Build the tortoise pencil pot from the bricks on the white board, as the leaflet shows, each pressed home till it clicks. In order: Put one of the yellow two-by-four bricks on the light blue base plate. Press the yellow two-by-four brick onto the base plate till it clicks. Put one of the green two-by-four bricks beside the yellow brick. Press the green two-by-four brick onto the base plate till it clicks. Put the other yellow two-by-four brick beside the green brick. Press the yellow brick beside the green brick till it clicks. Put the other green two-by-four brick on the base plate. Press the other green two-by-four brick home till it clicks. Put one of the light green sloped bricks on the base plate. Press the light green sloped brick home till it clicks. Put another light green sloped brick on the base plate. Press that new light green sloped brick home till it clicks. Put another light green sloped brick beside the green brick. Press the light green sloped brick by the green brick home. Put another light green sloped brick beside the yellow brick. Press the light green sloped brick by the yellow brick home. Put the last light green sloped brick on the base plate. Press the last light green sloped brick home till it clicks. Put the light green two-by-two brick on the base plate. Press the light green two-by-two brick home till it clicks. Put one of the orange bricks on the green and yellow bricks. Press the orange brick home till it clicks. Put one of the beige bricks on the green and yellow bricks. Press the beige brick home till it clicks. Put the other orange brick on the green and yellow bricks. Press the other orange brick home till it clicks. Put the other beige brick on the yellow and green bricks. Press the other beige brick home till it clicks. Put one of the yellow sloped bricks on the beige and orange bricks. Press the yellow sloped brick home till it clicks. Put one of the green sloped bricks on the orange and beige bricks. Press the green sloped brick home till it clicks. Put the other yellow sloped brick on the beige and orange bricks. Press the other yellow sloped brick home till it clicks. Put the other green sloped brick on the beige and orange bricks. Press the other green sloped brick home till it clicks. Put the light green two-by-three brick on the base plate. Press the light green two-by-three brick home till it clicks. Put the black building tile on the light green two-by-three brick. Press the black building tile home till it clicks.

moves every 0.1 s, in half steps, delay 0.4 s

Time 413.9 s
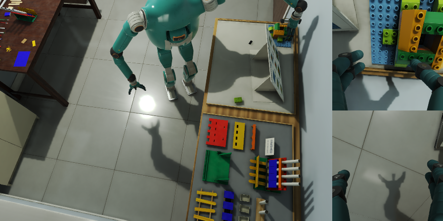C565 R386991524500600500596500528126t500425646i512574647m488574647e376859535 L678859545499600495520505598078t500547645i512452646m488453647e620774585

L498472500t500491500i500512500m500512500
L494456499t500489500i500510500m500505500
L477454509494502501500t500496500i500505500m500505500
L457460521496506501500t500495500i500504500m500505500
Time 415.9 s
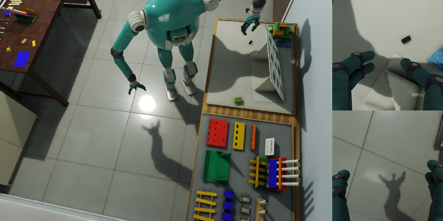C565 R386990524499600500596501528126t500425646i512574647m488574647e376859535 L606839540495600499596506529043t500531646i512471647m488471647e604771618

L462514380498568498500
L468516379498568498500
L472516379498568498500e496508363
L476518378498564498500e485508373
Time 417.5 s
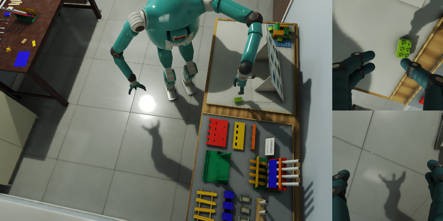C565 R386990524499600500596501528126t500425646i512574647m488574647e375859535 L580858440500600502512502401043t500531646i512471647m488471647e601783513

L500502500498500498500
hold
hold
L510512499500498500500
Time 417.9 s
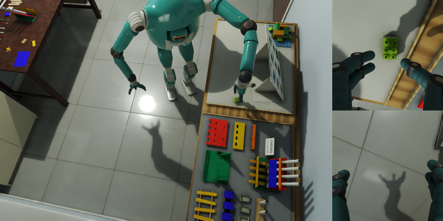C565 R386990524499600500596501528126t500425646i512574647m488574647e376859535 L580864433499600501505501400043t500531646i512471647m488471647e593790505

L518528495
L516540496500498500500
L510542497
L504536499
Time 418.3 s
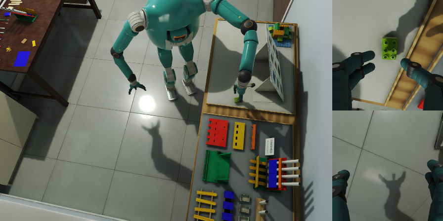C565 R386990524499600500596501528126t500425646i512574647m488574647e376859535 L580864433500600500505500400043t500531646i512471647m488471647e594790506

L502526500
L500512498
hold
hold
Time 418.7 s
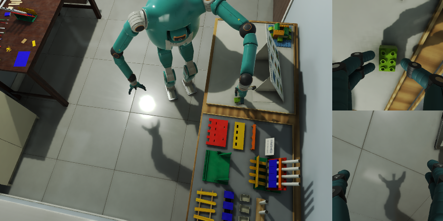C565 R386990524499600500596501528126t500425646i512574647m488574647e376859535 L583872433500600500507500400043t500531646i512471647m488471647e593794505

hold
Lt500494500i500505500m500505500
hold
Lt500494500i500505500m500505500
Lt500494500i500505500m500505500
Lt500494500i500505500m500505500
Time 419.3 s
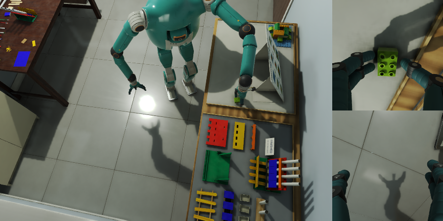C565 R386990524499600500596501528126t500425646i512574647m488574647e376859535 L583875433500600500507500400043t500531646i512471647m488471647e592796504

Lt500494500i500505500m500505500
Lt500493498i500505499m500504499
Lt500481492i500514495m500514495
Lt500471485i500523491m500523491
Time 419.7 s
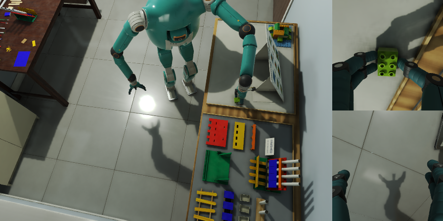C565 R386990524499600500596501528126t500425646i512574647m488574647e376859535 L583875433500600500507500400031t500524646i512476647m488476647e592796504

Lt500468483i500526489m500525489
L500496500i500527489m500527489
L500488500
L498482510500498500500
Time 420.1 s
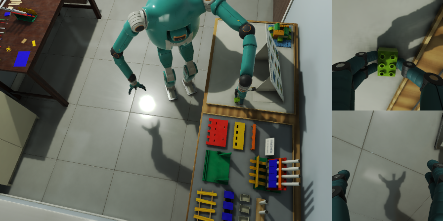C565 R386990524499600500596501528126t500425646i512574647m488574647e376859535 L583875432500600500507500400026t500521646i512478647m488478647e592796504

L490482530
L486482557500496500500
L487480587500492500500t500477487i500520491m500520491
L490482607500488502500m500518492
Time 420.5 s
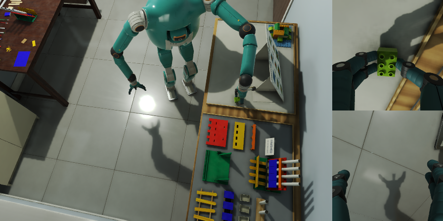C565 R386990524499600500596501528126t500425646i512574647m488574647e376859535 L583873433500600500507500400025t500520645i512478647m488478647e592795504

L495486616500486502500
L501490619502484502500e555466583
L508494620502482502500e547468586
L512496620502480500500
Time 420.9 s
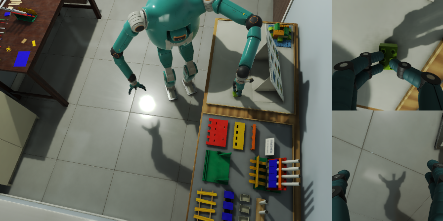C565 R386990524499600500596501528126t500425646i512574647m488574647e376859535 L580869447501600499511499401009t500512642i512485645m488485645e602790513

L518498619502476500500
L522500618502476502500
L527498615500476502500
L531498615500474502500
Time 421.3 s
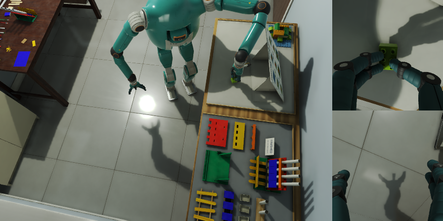C565 R386990524499600500596501528126t500425646i512574647m488574647e375859535 L581866472500600499524499403009t500512642i512485645m488485645e614782532

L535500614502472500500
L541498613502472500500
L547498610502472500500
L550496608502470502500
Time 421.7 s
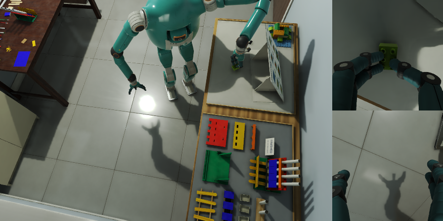C565 R386990524499600500596501528126t500425646i512574647m488574647e376859535 L586866498500600499541499409009t500512642i512485645m488485645e621778554

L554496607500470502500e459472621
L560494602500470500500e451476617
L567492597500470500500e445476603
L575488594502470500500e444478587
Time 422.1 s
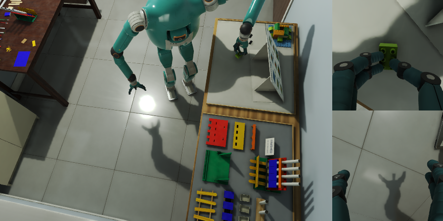C565 R386990524499600500596501528126t500425646i512574647m488574647e376859535 L595865522500600500559500420009t500512642i512485645m488485645e621772580

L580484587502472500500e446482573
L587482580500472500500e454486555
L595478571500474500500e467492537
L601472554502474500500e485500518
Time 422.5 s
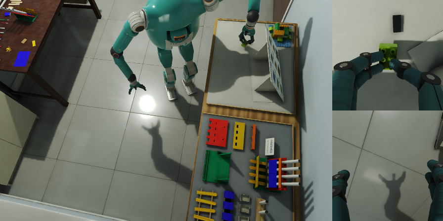C565 R386990524499600500596501528126t500425646i512574647m488574647e375859535 L609864543499600500576500435009t500512642i512485645m488485645e610766605

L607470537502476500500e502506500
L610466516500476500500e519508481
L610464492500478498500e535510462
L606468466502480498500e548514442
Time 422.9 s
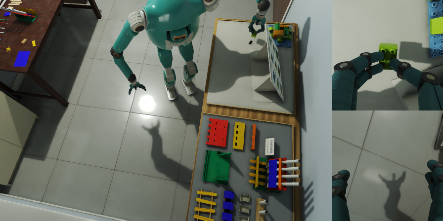C565 R386990524499600500596501528126t500425646i512574647m488574647e375859535 L628859560499600500588500452009t500512642i512485645m488485645e600763618

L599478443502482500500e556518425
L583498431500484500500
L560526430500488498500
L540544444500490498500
